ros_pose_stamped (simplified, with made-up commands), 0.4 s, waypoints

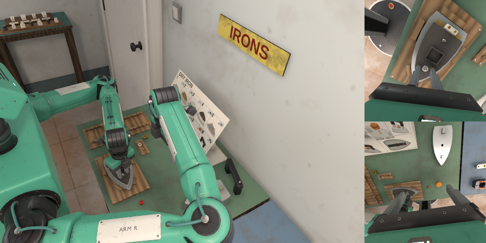R 490 -106 264, 0 0 -100, 0 -100 0, 110. L 366 35 43, 1 1 -100, 95 31 1, 26. Base. Camera 201 -642 936, 41 62 -67, 85 -52 4
right_pose: {position: {x: 0.4900, y: -0.1055, z: 0.2642}, orientation: {x: 1.000, y: 0.000, z: -0.001, w: 0.000}}
right_gripper: {position: 0.1100}
left_pose: {position: {x: 0.3660, y: 0.0349, z: 0.0426}, orientation: {x: -0.588, y: -0.809, z: -0.008, w: 0.001}}
left_gripper: {position: 0.0259}
base: {forward: 0.0000, left: 0.0000, turn_left: 0.000}

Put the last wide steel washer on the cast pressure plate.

right_pose: {position: {x: 0.4900, y: -0.1057, z: 0.2643}, orientation: {x: 1.000, y: 0.000, z: 0.000, w: 0.000}}
left_pose: {position: {x: 0.3869, y: 0.0569, z: 0.0786}, orientation: {x: -0.502, y: -0.865, z: -0.009, w: -0.001}}
left_gripper: {position: 0.0289}
